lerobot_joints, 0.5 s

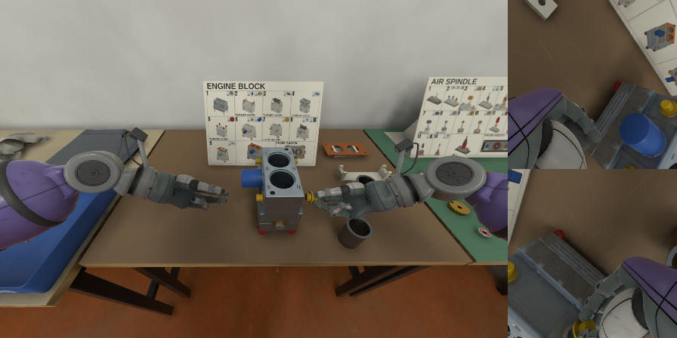R joints 72 80 -58 119 125 -49 99, 413 -149 941, 0 100 1, 17 1 -99, 7, tips 15 35 124, 24 57 125, 7 57 125, -10 43 56. L joints 78 69 -60 124 104 -47 110, 418 77 949, -12 -99 -9, -39 -4 92, 38, tips 15 -20 124, 24 -73 125, 6 -73 125, -10 -40 66. Torso joints 383. Base. Head 0 45. Camera 182 0 1265, 71 0 -71, 0 -100 0
{"right_j1.pos": 72.1, "right_j2.pos": 79.6, "right_j3.pos": -58.1, "right_j4.pos": 118.5, "right_j5.pos": 125.5, "right_j6.pos": -48.5, "right_j7.pos": 99.3, "right_grip.pos": 8, "right_thumb_x.pos": 15.2, "right_thumb_y.pos": 34.9, "right_thumb_z.pos": 124.1, "right_index_x.pos": 24.0, "right_index_y.pos": 57.1, "right_index_z.pos": 124.9, "right_middle_x.pos": 6.9, "right_middle_y.pos": 57.2, "right_middle_z.pos": 125.2, "right_ring_x.pos": -9.9, "right_ring_y.pos": 43.0, "right_ring_z.pos": 55.8, "left_j1.pos": 78.4, "left_j2.pos": 69.2, "left_j3.pos": -60.2, "left_j4.pos": 124.2, "left_j5.pos": 103.9, "left_j6.pos": -46.5, "left_j7.pos": 109.8, "left_grip.pos": 40, "left_thumb_x.pos": 15.1, "left_thumb_y.pos": -20.1, "left_thumb_z.pos": 124.3, "left_index_x.pos": 23.6, "left_index_y.pos": -73.2, "left_index_z.pos": 125.4, "left_middle_x.pos": 6.2, "left_middle_y.pos": -73.5, "left_middle_z.pos": 125.1, "left_ring_x.pos": -9.9, "left_ring_y.pos": -40.2, "left_ring_z.pos": 66.4, "t1.pos": 383.3, "forward.pos": 0.0, "left.pos": 0.0, "turn_left.pos": 0.0, "pan.pos": 0.0, "tilt.pos": 45.0}

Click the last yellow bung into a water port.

{"right_j1.pos": 72.2, "right_j2.pos": 79.6, "right_j3.pos": -58.1, "right_j4.pos": 118.7, "right_j5.pos": 125.3, "right_j6.pos": -48.5, "right_j7.pos": 99.5, "right_grip.pos": 0, "right_thumb_x.pos": 15.8, "right_thumb_y.pos": 49.9, "right_thumb_z.pos": 119.1, "right_index_x.pos": 21.9, "right_index_y.pos": 49.3, "right_index_z.pos": 122.1, "right_middle_x.pos": 5.8, "right_middle_y.pos": 48.5, "right_middle_z.pos": 121.2, "right_ring_x.pos": -9.9, "right_ring_y.pos": 43.0, "right_ring_z.pos": 55.7, "left_j1.pos": 78.1, "left_j2.pos": 60.5, "left_j3.pos": -65.3, "left_j4.pos": 129.9, "left_j5.pos": 84.6, "left_j6.pos": -40.5, "left_j7.pos": 139.8, "left_grip.pos": 40, "left_thumb_x.pos": 15.2, "left_thumb_y.pos": -20.8, "left_thumb_z.pos": 124.2, "left_index_x.pos": 23.6, "left_index_y.pos": -72.6, "left_index_z.pos": 125.4, "left_middle_x.pos": 6.2, "left_middle_y.pos": -73.9, "left_middle_z.pos": 125.4, "left_ring_x.pos": -9.9, "left_ring_y.pos": -40.2, "left_ring_z.pos": 66.5, "t1.pos": 383.3, "forward.pos": 0.0, "left.pos": 0.0, "turn_left.pos": 0.0, "pan.pos": 0.0, "tilt.pos": 44.9}
